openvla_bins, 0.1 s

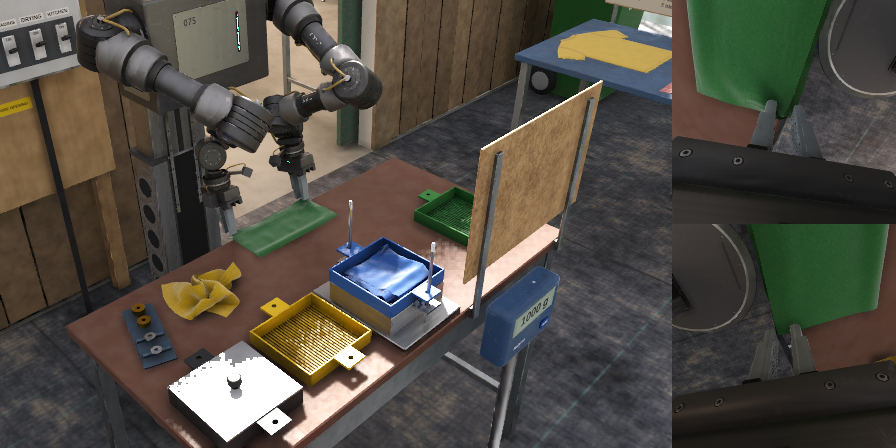R -278 12 1840, 17 90 40, 70 18 -70, 16. L -97 -83 1985, 17 91 39, -70 -17 70, 18. Base. Camera 1049, 1 -83 -55

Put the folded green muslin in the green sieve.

127 125 127 134 133 130 48 126 125 127 130 130 130 42 128 128 128
